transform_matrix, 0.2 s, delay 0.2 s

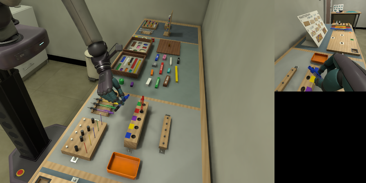R 589 -48 158, 63 0 -78, 1 -100 0, 1, tips 15 35 124, 16 56 125, 6 45 63, -10 42 56, -22 42 51. Base. Camera 752 -544 649, -16 75 -64, 97 25 5
matrix: 0.779 0.006 0.627 0.589 0.006 -1.000 0.002 -0.048 0.627 0.002 -0.779 0.158; gripper: 0.001; thumb: 0.015 0.035 0.124; index: 0.016 0.056 0.125; middle: 0.006 0.045 0.063; ring: -0.010 0.042 0.056; little: -0.022 0.042 0.051
base: 0.000 0.000 0.000

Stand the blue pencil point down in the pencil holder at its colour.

matrix: 0.528 -0.001 0.849 0.620 -0.002 -1.000 0.000 -0.109 0.849 -0.002 -0.528 0.158; gripper: 0.000; thumb: 0.017 0.046 0.120; index: 0.018 0.046 0.122; ring: -0.010 0.043 0.056; little: -0.021 0.042 0.051
